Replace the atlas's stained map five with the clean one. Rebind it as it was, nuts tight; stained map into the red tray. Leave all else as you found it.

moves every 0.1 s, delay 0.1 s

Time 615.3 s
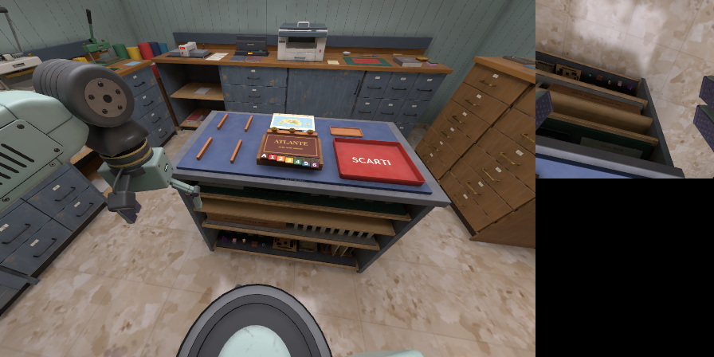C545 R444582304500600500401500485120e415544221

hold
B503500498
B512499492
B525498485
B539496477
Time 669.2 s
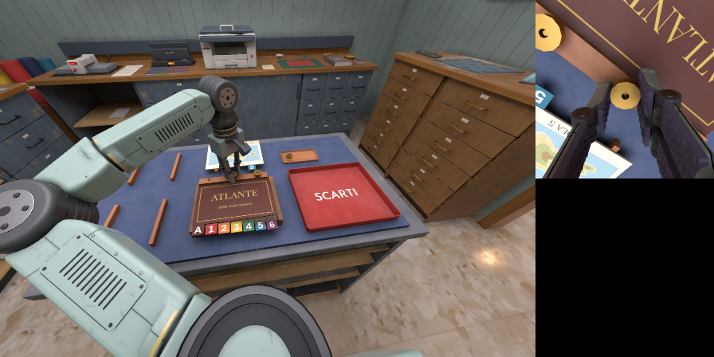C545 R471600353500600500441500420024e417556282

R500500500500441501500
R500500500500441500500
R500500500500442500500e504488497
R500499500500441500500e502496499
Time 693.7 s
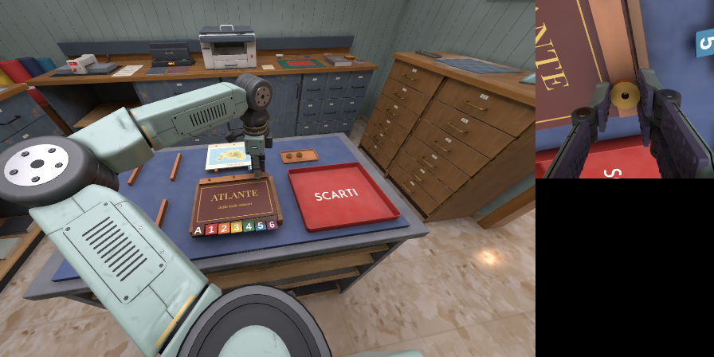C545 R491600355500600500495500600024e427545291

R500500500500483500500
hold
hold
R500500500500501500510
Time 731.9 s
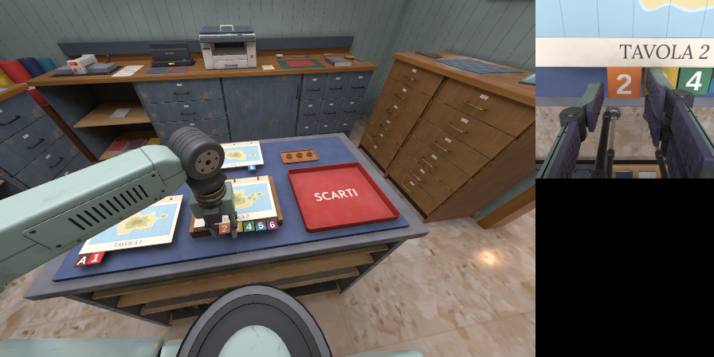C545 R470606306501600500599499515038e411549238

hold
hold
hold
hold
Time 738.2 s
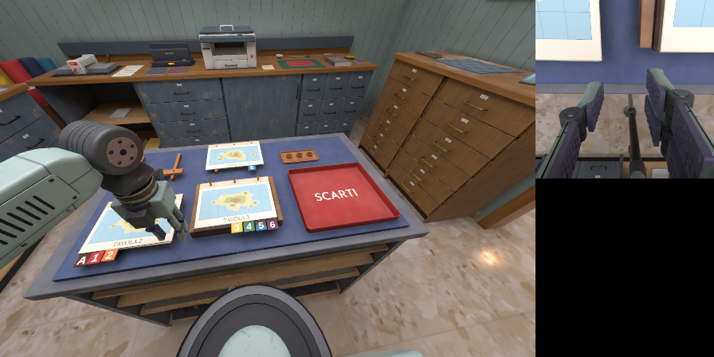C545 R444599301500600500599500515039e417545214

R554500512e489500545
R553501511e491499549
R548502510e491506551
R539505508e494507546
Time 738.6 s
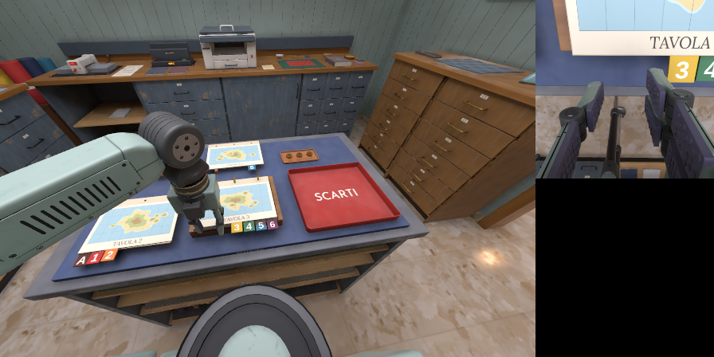C545 R465599305499600500599501515039e413544232

R526508506e498504531
R515508504e500501517
hold
R501501500
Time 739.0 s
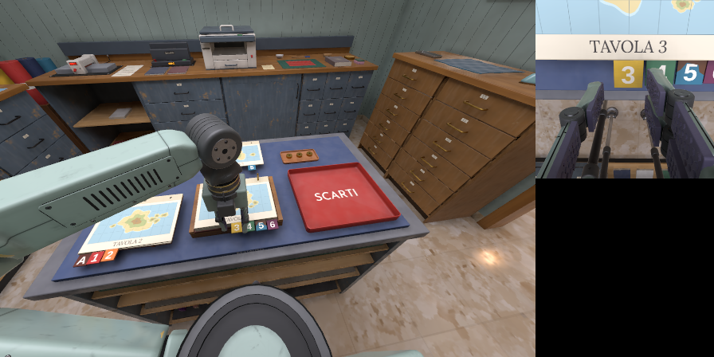C545 R478602308500600500599500515039e412545246

hold
R500500500
R500503500
R500510500
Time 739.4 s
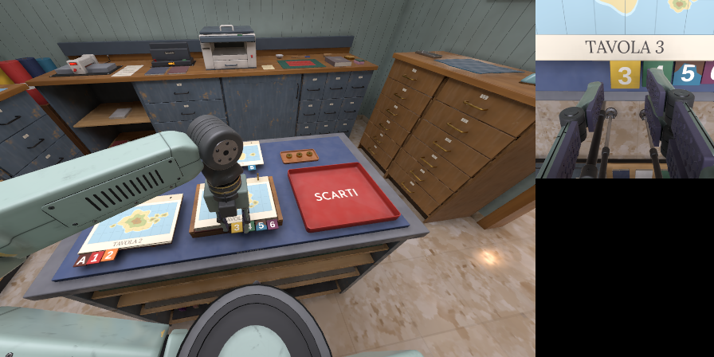C545 R478602308500600500599500515039e412546246

R500514500
R500513500
R501509500
hold
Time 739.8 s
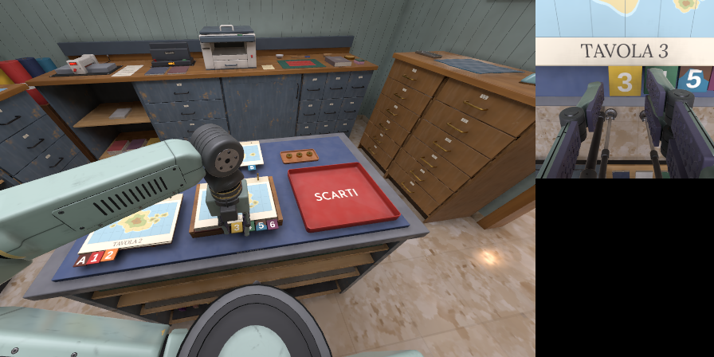C545 R478607308500600500599500515039e411547246

R500501500
R500501500499500500482
hold
hold
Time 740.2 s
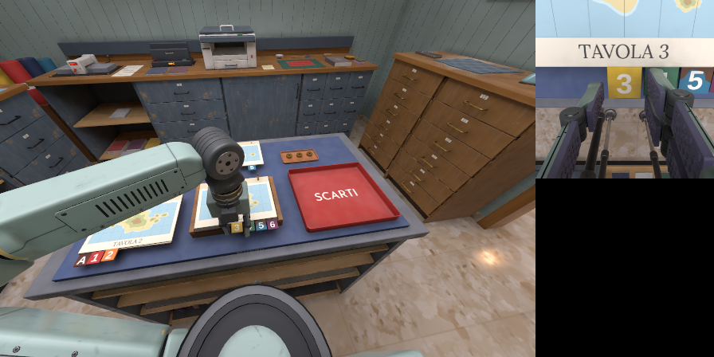C545 R478607308500600500599500515038e411547247

hold
hold
hold
hold
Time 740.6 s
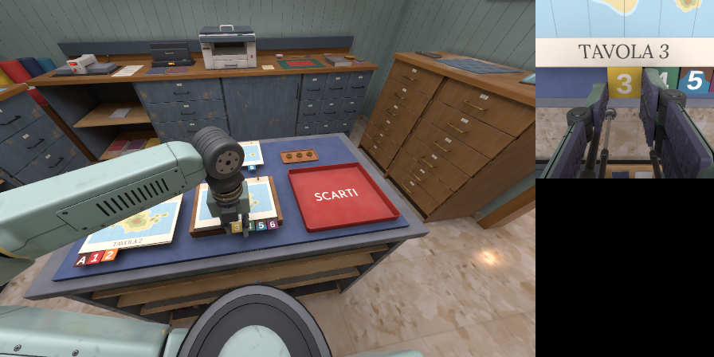C545 R478607308501600500599499515030e411547247

hold
hold
hold
hold
R499497500
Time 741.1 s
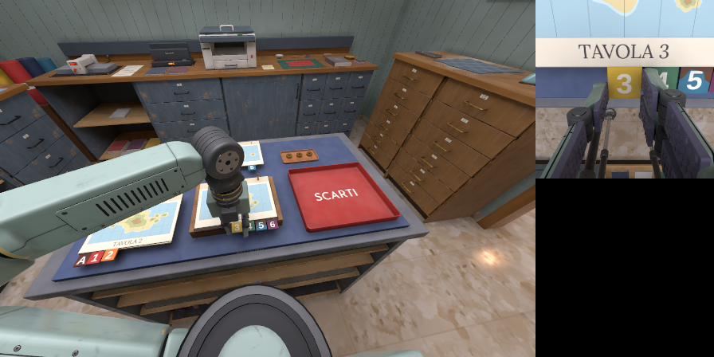C545 R478607308501600500599499515029e411547247

R499492500
R500488500
R500487500
R500486500
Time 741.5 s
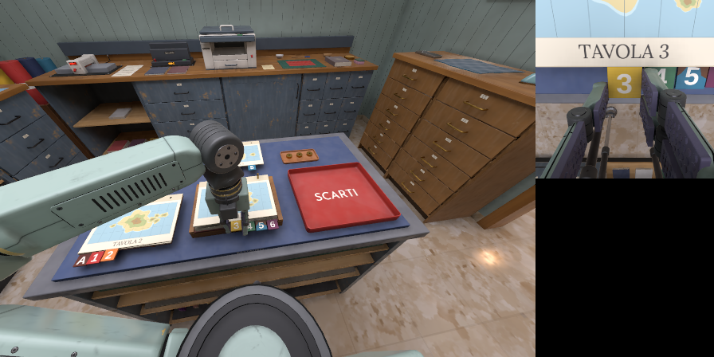C545 R478604308500600499599500515029e412546247

R500486500
R500487500
R500488500
R500488500
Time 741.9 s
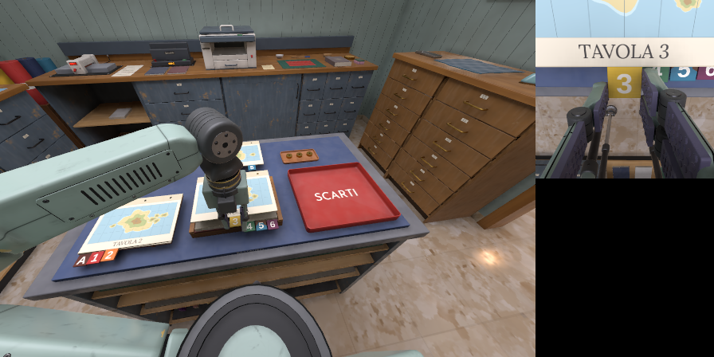C545 R478599307500600499599500515029e412544246

R500488500
R500492500
hold
hold
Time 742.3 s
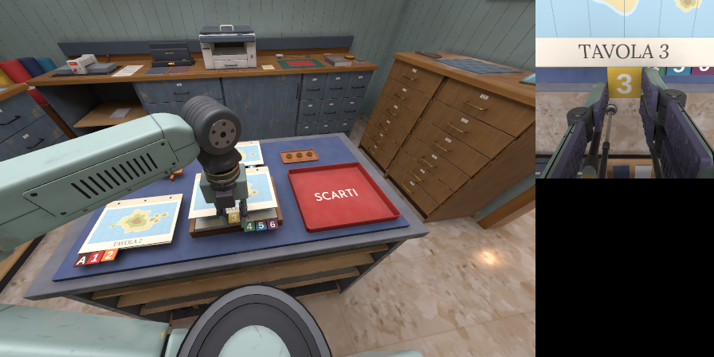C545 R478595308500600499599500515029e413543246

hold
R490497498501499500500
R478495496
R464495492501500500500
R456498491
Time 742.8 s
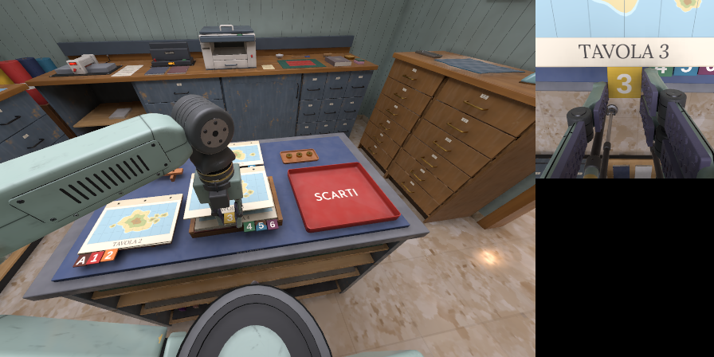C545 R474594307500600500599500516029e412545242

R450499489
R448500489e505508458
R448500489e509501458
R447500489e514493460
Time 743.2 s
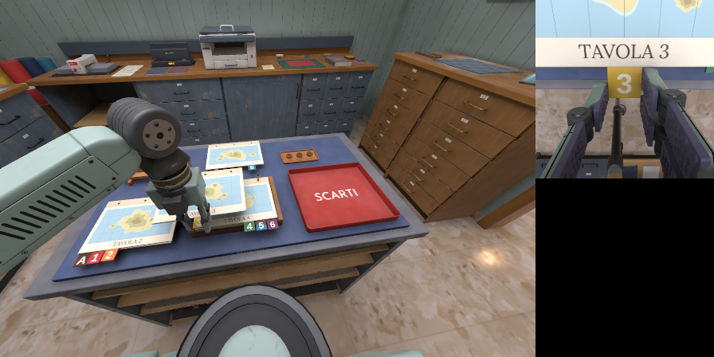C545 R455593303501600500599499515029e411553226

R447500489e511500467
R448500489e509502474
R449500489500501500500e510497477
R447500489e510495480
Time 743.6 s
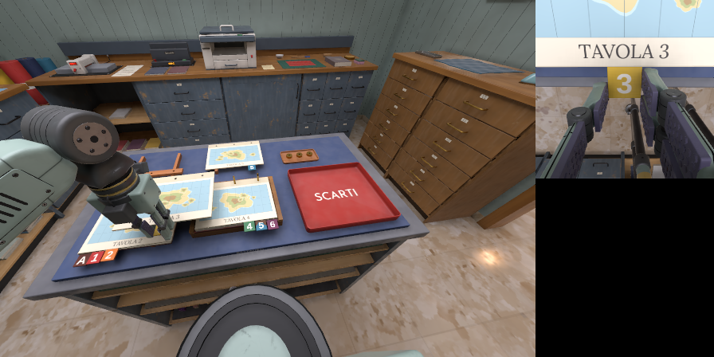C545 R433593298501600500599499515029e415553212

R448502489
R452508491501500501500
R463520493
R478531496
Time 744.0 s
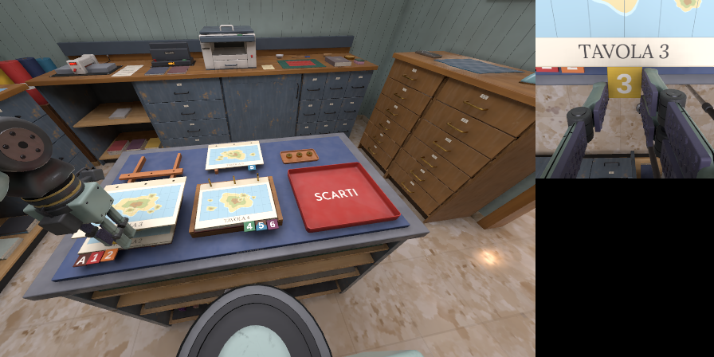C545 R412595294502600500599498515029e417554206

R490536498
R497533500
R500523501
R501514501
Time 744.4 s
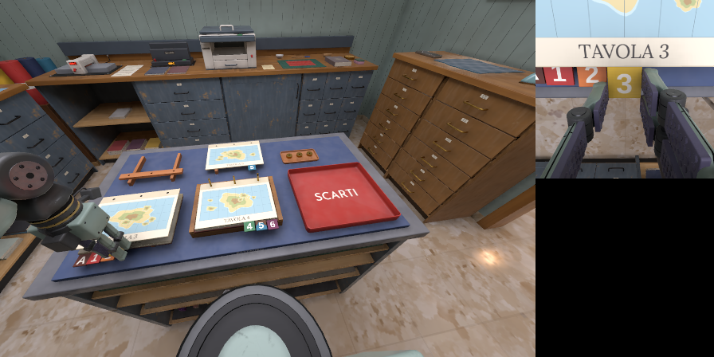C545 R406608293501600500599499515029e416561204

R500506500
hold
hold
hold
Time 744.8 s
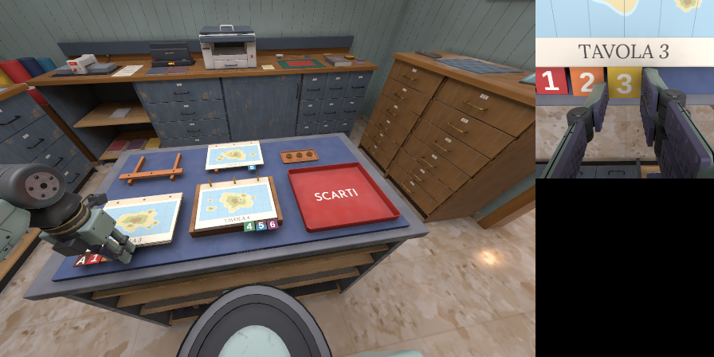C545 R406612293501600500599499514029e416563204

R500501500500500500510
R500501500500500500509
hold
hold
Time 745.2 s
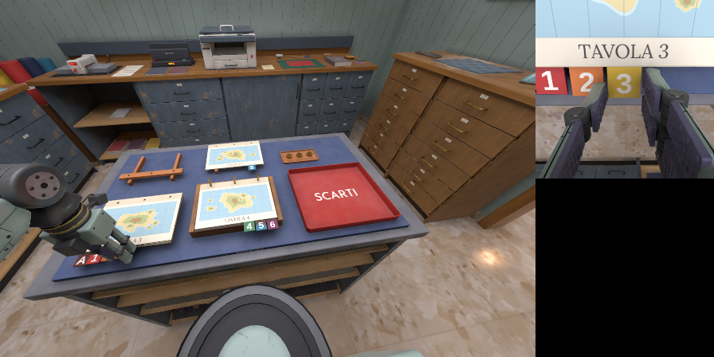C545 R406612293501600500599499514036e416563204

hold
hold
R500495500
R501487500
R506479501
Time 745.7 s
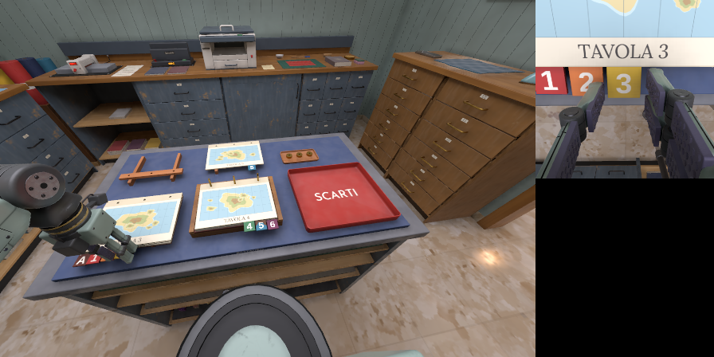C545 R406611293501600500599499514039e416562204

R514476503
R525479506
R536485508
R546491509
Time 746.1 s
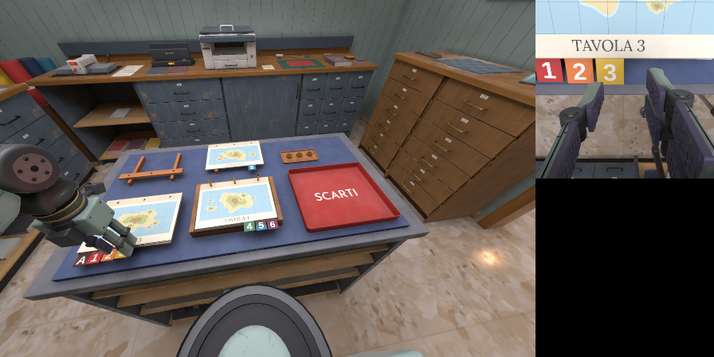C545 R411602294501600500599499515039e417557205

R552496510
R553499511
R554500512500499500500
R554500512
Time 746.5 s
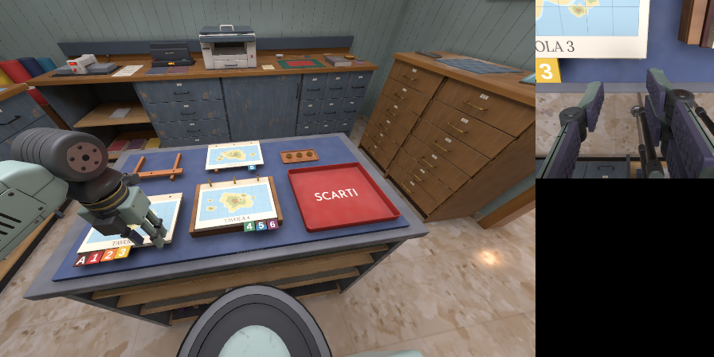C545 R431600298500600500599500515039e416552209

R553500511
R553500511
R554500511e491496541
R553500511e489502547
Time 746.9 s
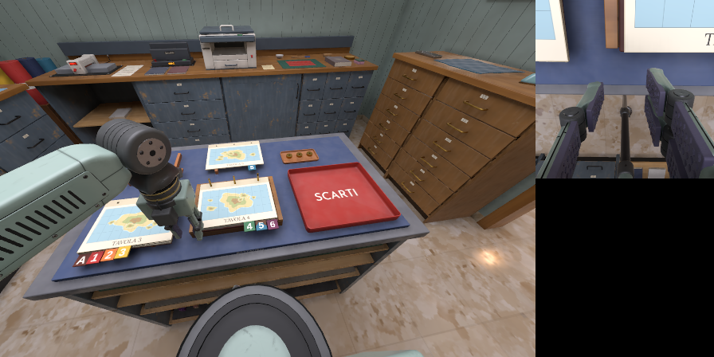C545 R453600302499600500599501515039e415545220

R553501511e490505554
R552501511500499499500e497497555
R548502510e499500555
R537504508e501503547
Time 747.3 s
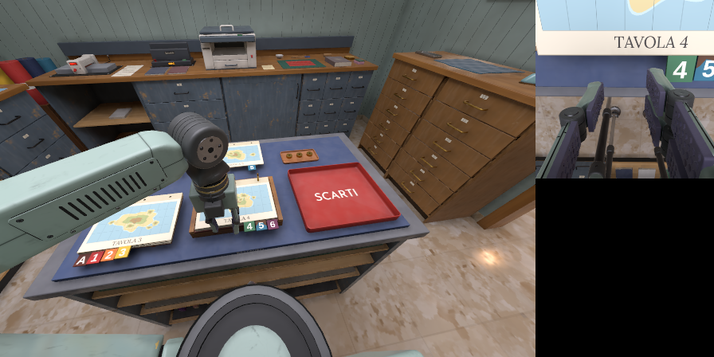C545 R475600306500600500599500516039e412544242

R525508506e501504532
R515508503
R506505501
hold
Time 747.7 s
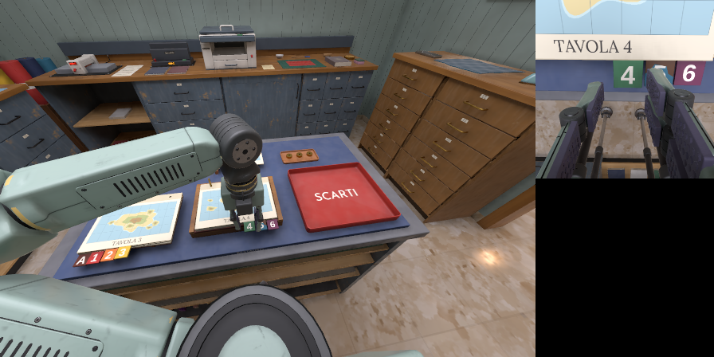C545 R486603309500600500599500516039e413545256

hold
hold
R500506501
R500512501
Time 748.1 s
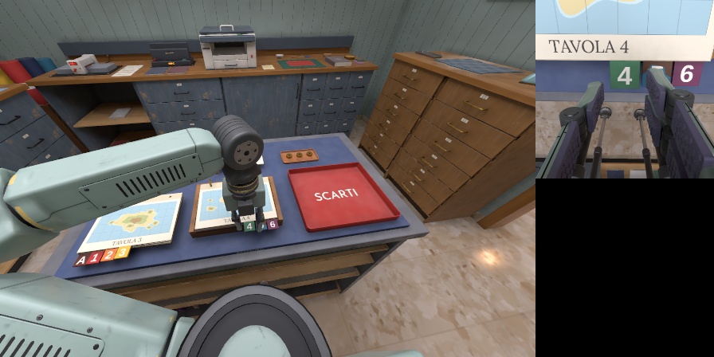C545 R487603309500600500599500516039e413545256

R500514500
R500511499
R500507499
hold
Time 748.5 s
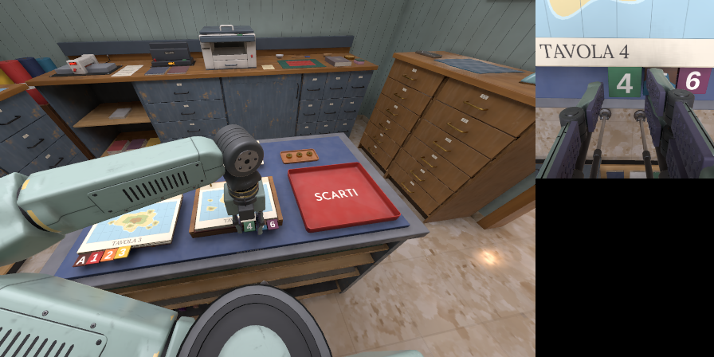C545 R487608309500600500599500516039e413546257

hold
hold
R500501501500500501482
hold
hold
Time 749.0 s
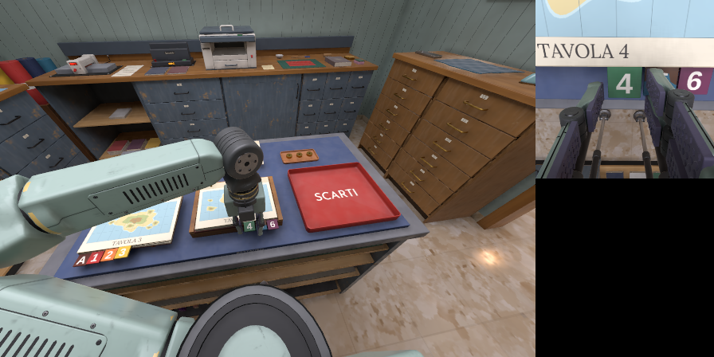C545 R487608309501600500599499516038e412546257

hold
R499501500
hold
hold
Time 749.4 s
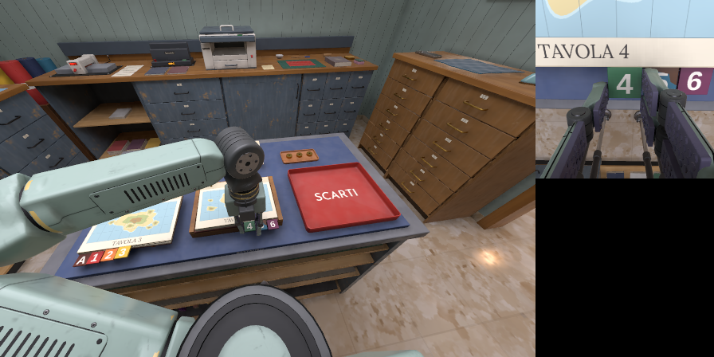C545 R487608309500600500599500516030e413546257

hold
hold
hold
R499496500
R499491500
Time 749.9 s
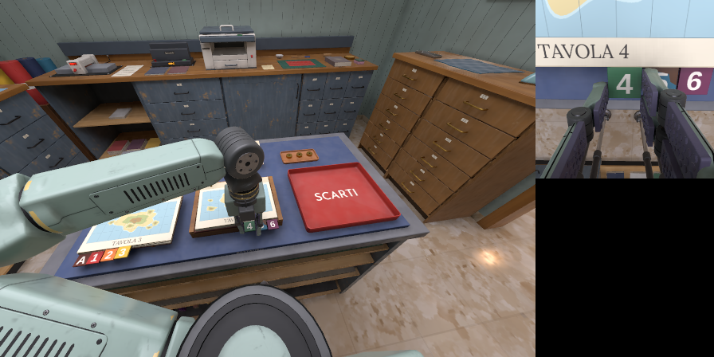C545 R487608309500600500599500516029e412546257

R500487500500500500500
R500486500
R500486500
R500485500
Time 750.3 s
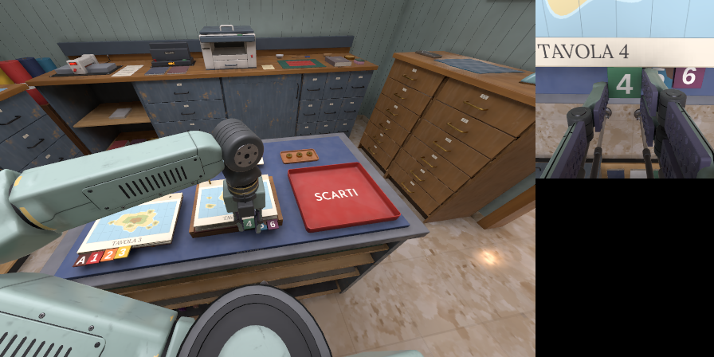C545 R487604309500600500599500516029e413545256

R500486500
R500486500
R500487500
R500487500
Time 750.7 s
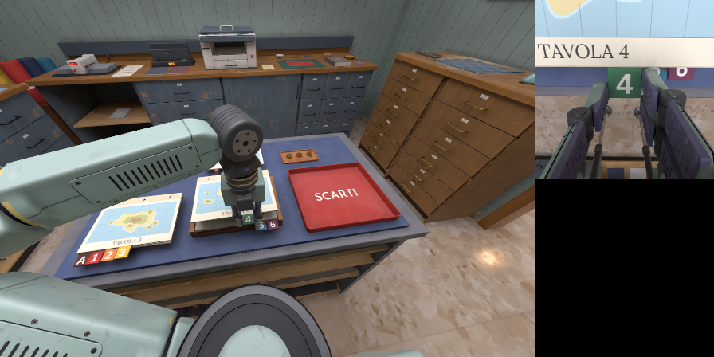C545 R487598309500600500599500516029e414543255

R500492500
hold
hold
R490497498
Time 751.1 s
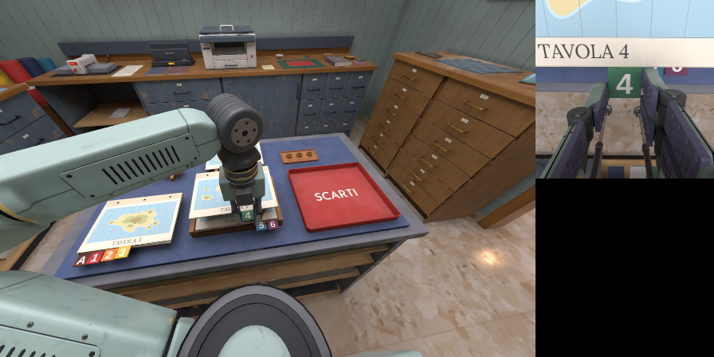C545 R487595309500600500599500516029e414542255

R478495496
R465495493
R455498491
R450500489
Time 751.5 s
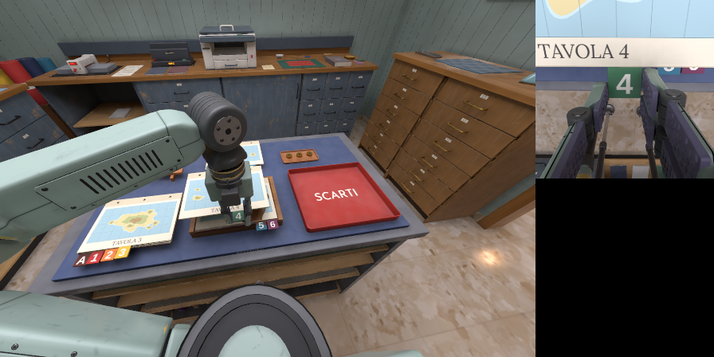C545 R479593307501600500599499516029e412546248

R449500489e500511451
R448500489e505504451
R448499489e510496452
R449500489501501501500e511499459
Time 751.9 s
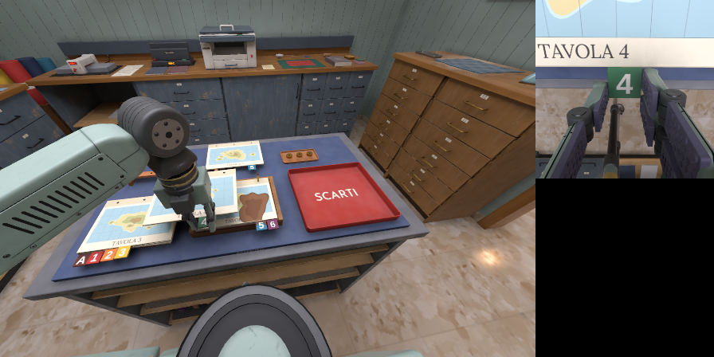C545 R458593303501600500599499516029e411552228

R447500489e514494461
R448500489e512498469
R448500489e509501476
R448502490e510497479
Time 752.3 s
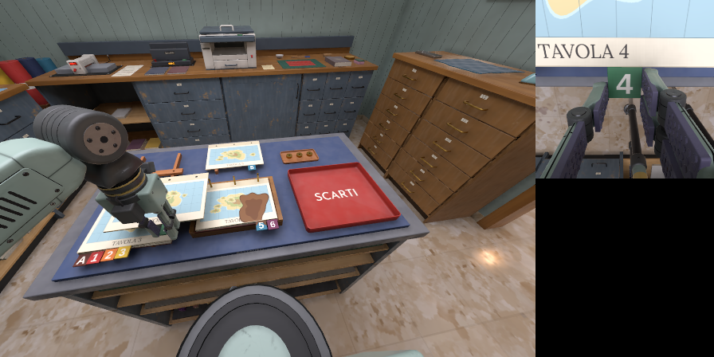C545 R436593299501600500599499515029e415552213

R450506490e509497482
R462518492
R475529495
R488535498
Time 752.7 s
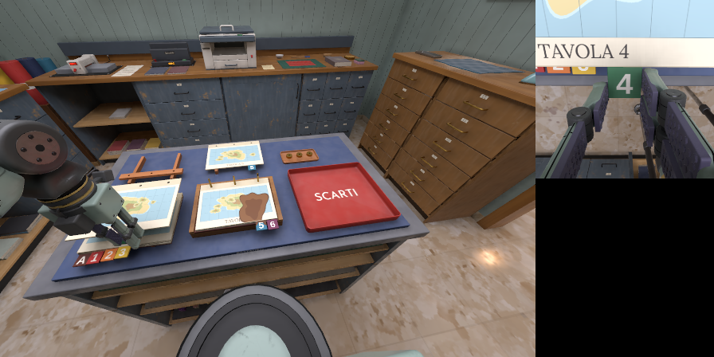C545 R417596295501600500599499515029e418553206

R497532500
R501522501
R501513501
R500506500
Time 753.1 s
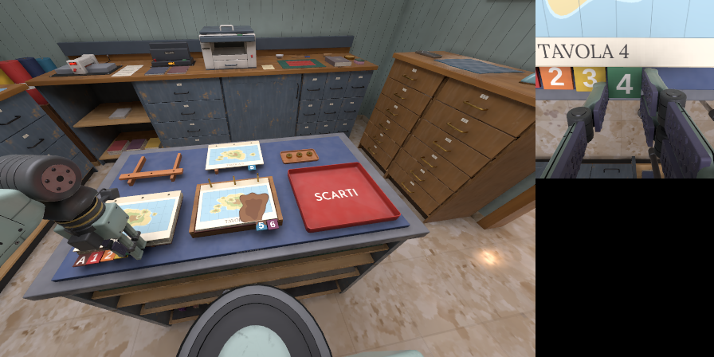C545 R414609294500600500599500515029e417559204

hold
hold
hold
R500501500500500500510
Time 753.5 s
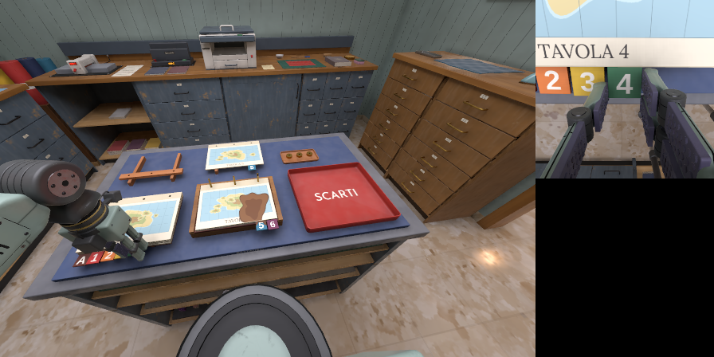C545 R414611294500600500599500515029e417560204

R500501500500500500509
hold
hold
R500496500
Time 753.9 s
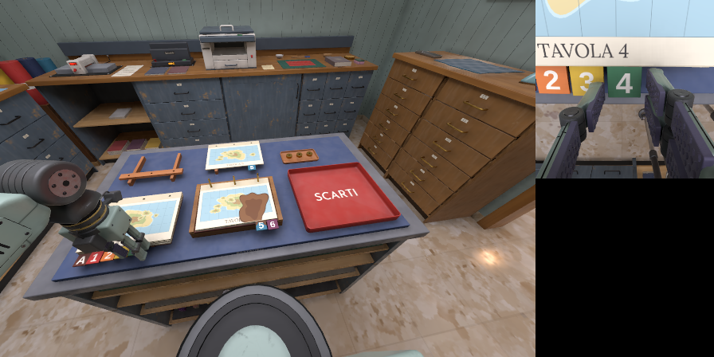C545 R414611294500600500599500515038e417560204

R501487500
R507480502
R516479504
R528484506
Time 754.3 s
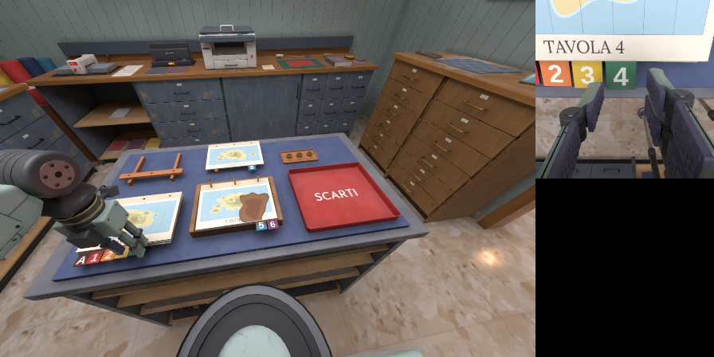C545 R416605295500600500599500515039e417557205

R539489508
R547494510
R552497511
R552499511
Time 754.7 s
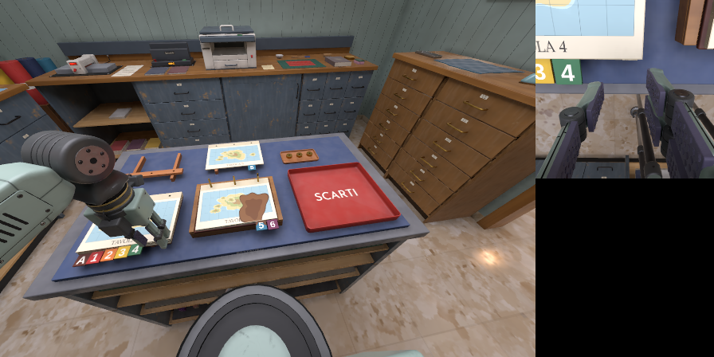C545 R432601298500600500599500515039e417552208

R552500511
R552500511
R552500511e490497538
R552500511500499499500e488502544
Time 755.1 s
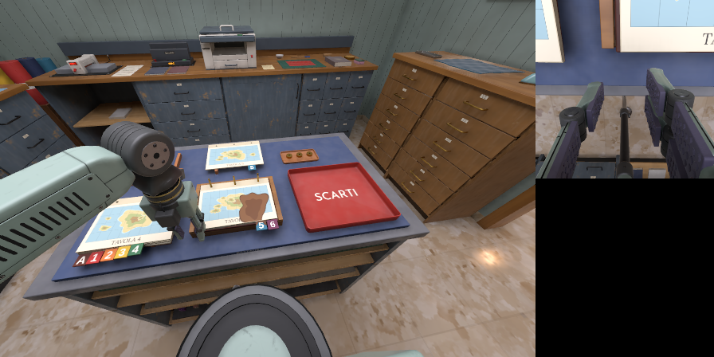C545 R454601302499600500599501515039e416545219

R552501511e489506552
R552501511e495499555
R553500511e497501561
R550501511e501502562
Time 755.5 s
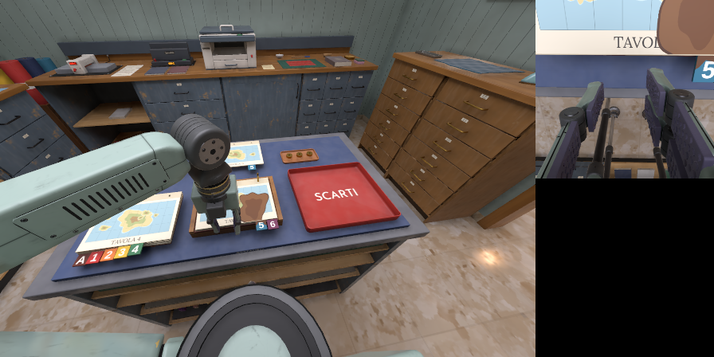C545 R475601306499600500599501516039e412545239

R546502510e504506561
R536505508e508502547
R524508505
R513508503
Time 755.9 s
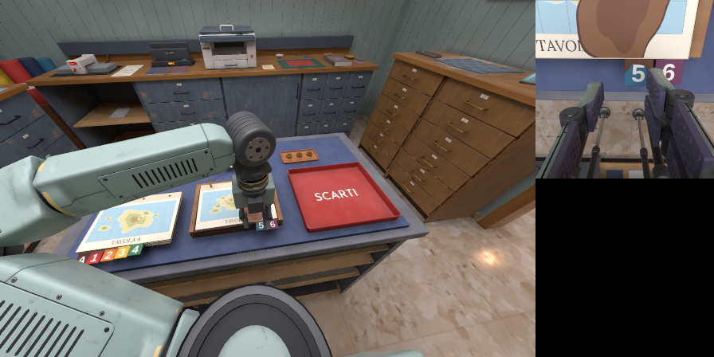C545 R492602310500600500599500516039e414545263

R505504501
hold
hold
R500506500
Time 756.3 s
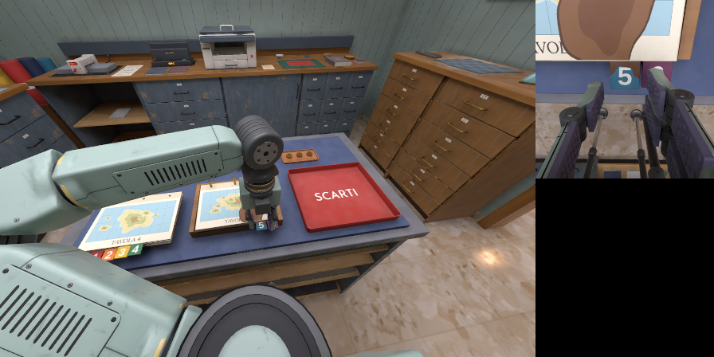C545 R495604310500600500599500516039e415545267

R500513500
R500514500
R500511500
hold
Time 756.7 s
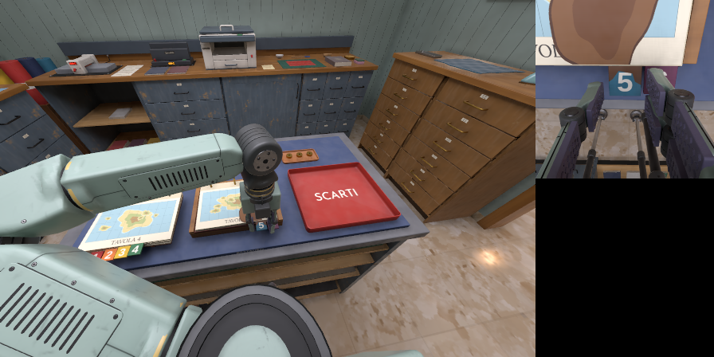C545 R495608310500600500599500516039e415546267

hold
R500501500500500500482
hold
hold
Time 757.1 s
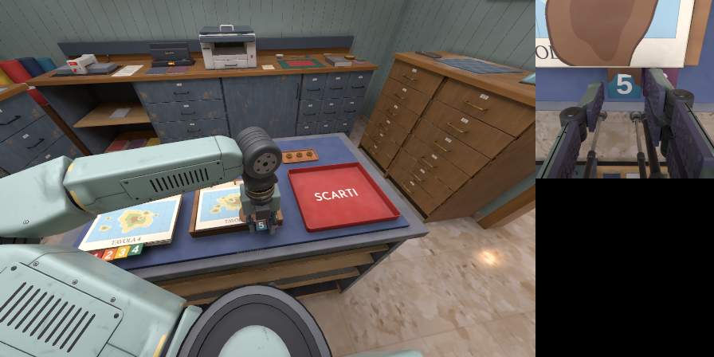C545 R495609310501600500599499516037e415546268

hold
hold
hold
hold
